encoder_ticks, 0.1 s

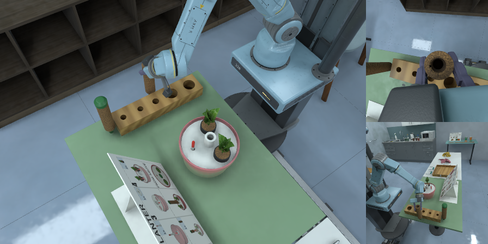R joints 16 35 23 109 120 -67 -31, 591 -119 169, 24 -67 -71, -94 -34 0, 38. Torso joints 510. Camera 882 530 1011, -30 -41 -86, -83 56 2
2225,2451,2307,3288,3409,1291,1692,38,510

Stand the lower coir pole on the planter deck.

2233,2406,2319,3264,3472,1270,1622,30,510
